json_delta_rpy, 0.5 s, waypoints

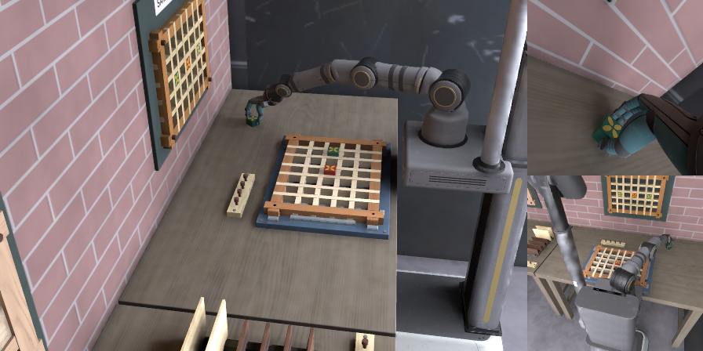R 714 -239 2, 22 3 -98, 78 -61 15, 31, tips 13 17 104, 17 61 105, 4 61 105. Base. Camera 281 1778 1072, 16 -83 -54, -98 -18 -2

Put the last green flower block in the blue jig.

{"arm": {"position": {"x": -6.9, "y": 14.3, "z": 46.2}, "rotation": {"roll": 0.0, "pitch": -0.1, "yaw": 4.4}, "grip": 0.21, "thumb": {"thumb_x": 1.9, "thumb_y": 23.6, "thumb_z": -6.9}, "index": {"index_x": 0.2, "index_y": -17.1, "index_z": -4.0}, "middle": {"middle_x": 0.1, "middle_y": -9.0, "middle_z": -2.0}}}
